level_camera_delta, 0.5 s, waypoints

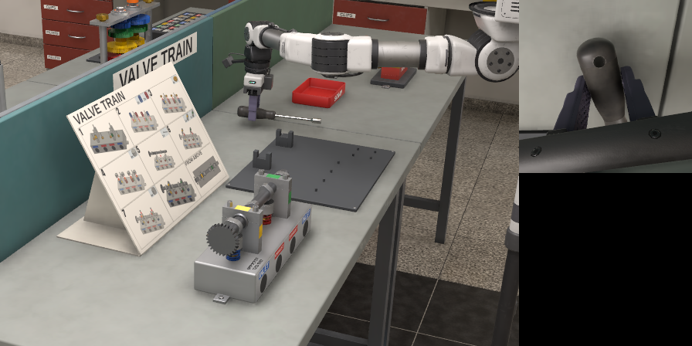R 9 776 2231, -4 100 1, 17 0 99, 33. Base. Camera 1671, 1 39 92, 100 -3 0

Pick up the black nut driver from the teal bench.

R573490488500465498468 B500500500
